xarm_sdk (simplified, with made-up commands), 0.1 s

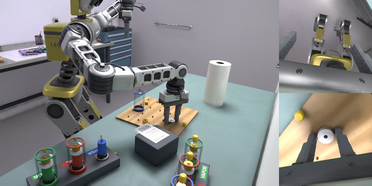R 465 -345 24, 0 0 -100, -90 -44 0, 39. L 255 115 287, 0 0 -100, 0 -100 0, 110. Base. Camera 311 -1145 476, 2 92 -39, 100 0 5
right.set_servo_cartesian([465.1, -344.7, 23.6, 179.9, -0.2, -63.9])
right.set_gripper_position(302)
left.set_servo_cartesian([254.5, 115.1, 287.2, 179.9, 0.0, 0.0])
left.set_gripper_position(850)
base.move(0.0, 0.0, 0.0)

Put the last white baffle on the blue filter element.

right.set_servo_cartesian([465.1, -344.7, 23.5, 179.9, -0.2, -64.0])
right.set_gripper_position(163)
